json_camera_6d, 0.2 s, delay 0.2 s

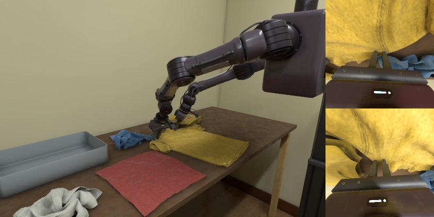R 84 124 1359, -37 86 34, -34 22 -92, 13. L -38 163 1197, -24 82 52, -81 13 -58, 13. Base. Camera 1271, 2 -97 -25
{"right": {"position": [0.084, 0.124, 1.359], "rotation": [0.865, 0.457, -0.208, -0.336, 0.220, -0.916], "gripper": 0.013}, "left": {"position": [-0.038, 0.163, 1.197], "rotation": [0.541, 0.558, -0.629, -0.806, 0.131, -0.578], "gripper": 0.013}, "base": [0.000, 0.000, 0.000]}

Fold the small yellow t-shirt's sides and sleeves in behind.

{"right": {"position": [0.090, 0.095, 1.347], "rotation": [0.865, 0.456, -0.208, -0.336, 0.220, -0.916], "gripper": 0.020}, "left": {"position": [-0.035, 0.134, 1.186], "rotation": [0.542, 0.557, -0.629, -0.806, 0.132, -0.577], "gripper": 0.021}, "base": [0.000, 0.000, 0.000]}
